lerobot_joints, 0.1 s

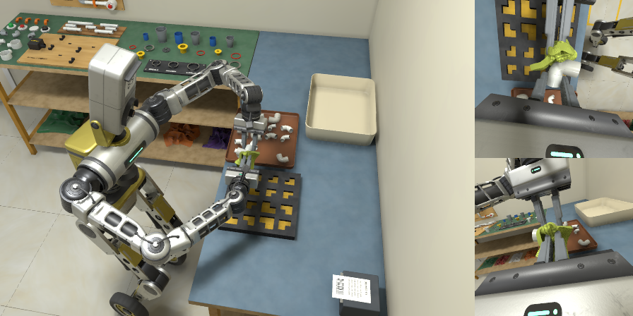R joints 73 7 -80 74 -27 40 -82, 422 216 203, -25 97 -6, 97 25 0, 6. L joints 103 69 -84 109 -71 93 -39, 405 270 203, 7 -26 -96, -99 -14 -3, 26. Torso joints 358. Base. Camera 855 -704 1292, -31 61 -73, 90 44 -2
{"right_j1.pos": 73.1, "right_j2.pos": 6.7, "right_j3.pos": -79.8, "right_j4.pos": 73.7, "right_j5.pos": -27.0, "right_j6.pos": 40.2, "right_j7.pos": -81.8, "right_grip.pos": 5, "left_j1.pos": 103.0, "left_j2.pos": 68.8, "left_j3.pos": -83.6, "left_j4.pos": 109.0, "left_j5.pos": -70.9, "left_j6.pos": 92.9, "left_j7.pos": -39.2, "left_grip.pos": 24, "t1.pos": 358.1, "forward.pos": 0.0, "left.pos": 0.0, "turn_left.pos": 0.0}

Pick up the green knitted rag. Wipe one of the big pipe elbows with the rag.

{"right_j1.pos": 75.8, "right_j2.pos": 8.1, "right_j3.pos": -82.2, "right_j4.pos": 77.1, "right_j5.pos": -28.0, "right_j6.pos": 38.5, "right_j7.pos": -78.4, "right_grip.pos": 4, "left_j1.pos": 103.9, "left_j2.pos": 69.7, "left_j3.pos": -84.1, "left_j4.pos": 111.4, "left_j5.pos": -71.7, "left_j6.pos": 94.1, "left_j7.pos": -17.7, "left_grip.pos": 0, "t1.pos": 358.2, "forward.pos": 0.0, "left.pos": 0.0, "turn_left.pos": 0.0}
